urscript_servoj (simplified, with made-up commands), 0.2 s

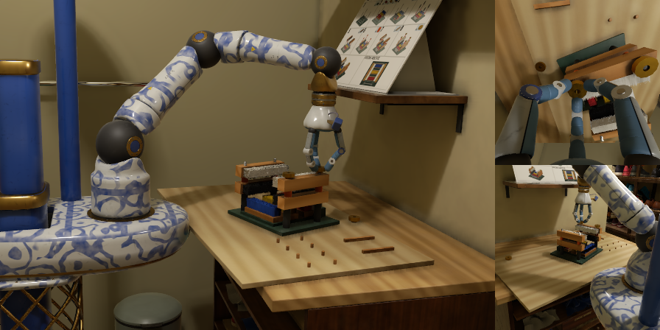R joints -37 47 -76 88 46 82 168, 539 -74 169, 0 1 -100, -86 50 1, 23, tips 0 -19 146, 16 10 146, -19 10 146. Torso joints 519. Base. Camera -7 -1385 445, 26 95 -20, 97 -26 3
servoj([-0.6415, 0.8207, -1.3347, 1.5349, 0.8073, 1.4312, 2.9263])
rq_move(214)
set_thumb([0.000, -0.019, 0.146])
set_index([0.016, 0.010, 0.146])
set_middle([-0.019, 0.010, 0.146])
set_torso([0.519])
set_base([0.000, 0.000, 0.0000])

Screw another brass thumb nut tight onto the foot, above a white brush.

servoj([-0.6385, 0.8177, -1.3274, 1.5319, 0.8018, 1.4292, 2.8353])
rq_move(238)
set_thumb([0.000, -0.020, 0.146])
set_index([0.015, 0.010, 0.146])
set_middle([-0.018, 0.010, 0.146])
set_torso([0.518])
set_base([0.000, 0.000, 0.0001])
